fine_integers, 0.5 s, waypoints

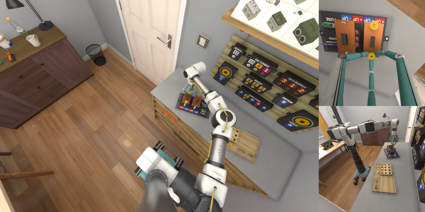R 631 184 95, -3 -1 -100, 11 99 -2, 18, tips 0 -16 199, 15 6 199, -13 6 198. Base. Camera 50 37 1045, 31 26 -92, 63 -77 0
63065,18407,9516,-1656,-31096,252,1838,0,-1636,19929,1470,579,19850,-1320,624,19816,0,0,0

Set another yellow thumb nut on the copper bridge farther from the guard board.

63052,18145,9291,-20825,-22997,-130,351,0,-660,19671,285,-137,19350,-409,-281,19411,0,-13,1
